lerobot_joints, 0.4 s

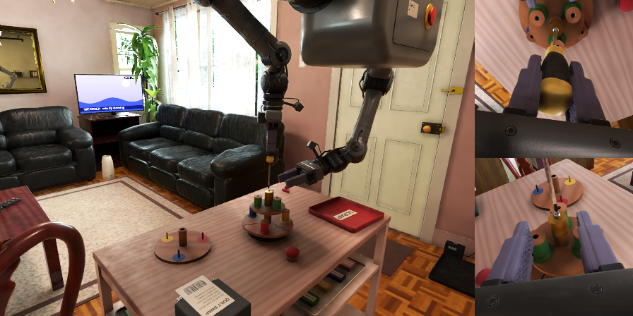R joints 39 52 -124 97 42 20 -137, 285 -116 987, 40 88 -26, 91 -42 0, 47. L joints 102 -10 -123 107 -54 1 -109, 313 -62 1111, 2 0 -100, -73 68 -1, 27. Torso joints 749. Base. Camera -292 661 1330, 70 -66 -27, -69 -73 1
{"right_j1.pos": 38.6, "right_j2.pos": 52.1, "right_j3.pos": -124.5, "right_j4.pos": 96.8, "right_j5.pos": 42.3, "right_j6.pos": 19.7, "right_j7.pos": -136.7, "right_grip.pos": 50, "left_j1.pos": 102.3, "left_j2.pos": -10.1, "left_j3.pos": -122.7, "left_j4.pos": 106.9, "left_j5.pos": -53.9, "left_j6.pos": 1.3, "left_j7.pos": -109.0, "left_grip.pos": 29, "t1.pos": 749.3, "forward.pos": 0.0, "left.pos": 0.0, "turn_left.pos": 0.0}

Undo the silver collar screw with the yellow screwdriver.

{"right_j1.pos": 38.7, "right_j2.pos": 52.1, "right_j3.pos": -124.5, "right_j4.pos": 96.8, "right_j5.pos": 42.3, "right_j6.pos": 19.6, "right_j7.pos": -136.8, "right_grip.pos": 50, "left_j1.pos": 101.8, "left_j2.pos": -10.1, "left_j3.pos": -123.0, "left_j4.pos": 106.8, "left_j5.pos": -53.8, "left_j6.pos": 0.9, "left_j7.pos": -108.4, "left_grip.pos": 19, "t1.pos": 749.1, "forward.pos": 0.0, "left.pos": 0.0, "turn_left.pos": 0.0}
